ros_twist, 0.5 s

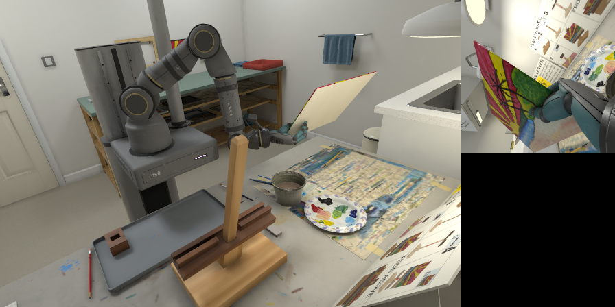R 360 398 244, 10 92 39, 91 8 -41, 0, tips 13 34 104, 18 44 105, 1 43 104. Base. Camera 868 -223 551, -75 49 -45, 59 80 -10

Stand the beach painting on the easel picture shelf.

twist: {linear: {x: 0.065, y: -0.202, z: 0.020}, angular: {x: 0.00, y: -0.21, z: 0.00}}
gripper: {position: 0.000}
thumb: {thumb_x: 0.000, thumb_y: 0.000, thumb_z: 0.000}
index: {index_x: 0.000, index_y: 0.000, index_z: 0.000}
middle: {middle_x: 0.000, middle_y: 0.000, middle_z: 0.000}
cmd_vel: {linear: {x: 0.000, y: 0.000}, angular: {z: 0.000}}
